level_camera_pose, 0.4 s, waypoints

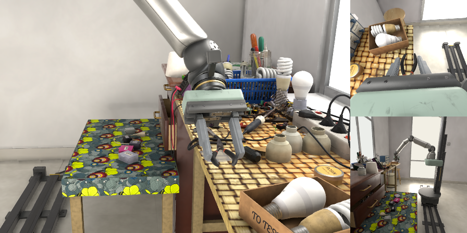R 88 236 604, 14 64 -75, -98 1 -17, 47. Base. Camera 1005, 0 28 96, 100 -1 0
R522559401514564425402501483047 B500500500

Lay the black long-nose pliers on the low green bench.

R508554406528564429407500463037
